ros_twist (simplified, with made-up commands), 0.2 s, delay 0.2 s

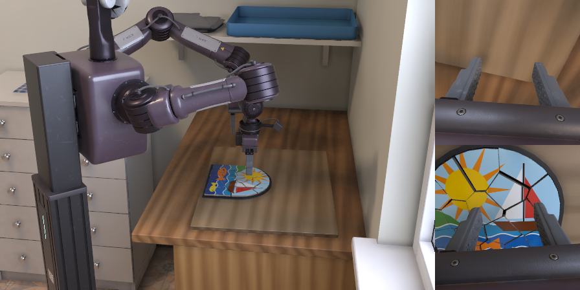R 454 -169 86, 0 0 -100, -60 -80 0, 60. L 584 52 110, 0 0 -100, -87 50 0, 60. Base. Camera -543 -1526 883, 50 77 -39, 84 -54 0

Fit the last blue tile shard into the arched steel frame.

right_twist: {linear: {x: 0.059, y: -0.205, z: 0.036}, angular: {x: 0.00, y: 0.00, z: 0.00}}
right_gripper: {position: 0.060}
left_twist: {linear: {x: 0.000, y: -0.002, z: 0.000}, angular: {x: 0.00, y: 0.00, z: 0.00}}
left_gripper: {position: 0.060}
cmd_vel: {linear: {x: 0.000, y: 0.000}, angular: {z: 0.00}}
